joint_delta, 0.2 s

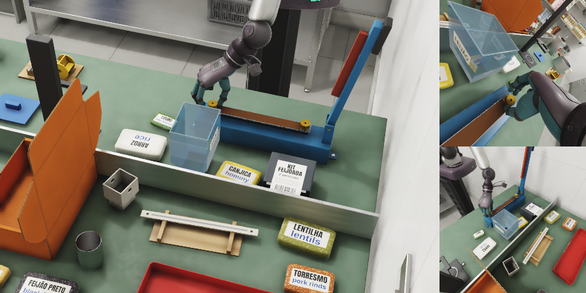R joints 6 46 -12 97 125 -31 -69, 555 -229 924, 2 -2 -100, 23 -97 2, 31, tips 14 23 124, 24 69 125, 6 69 125, -10 41 66, -21 39 59. Torso joints 742. Base. Camera 1843 -239 2055, -70 2 -71, -1 100 4

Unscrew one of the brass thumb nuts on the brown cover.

R504575529336698213621498t501502500i500500500m500500500r500500499l500500500
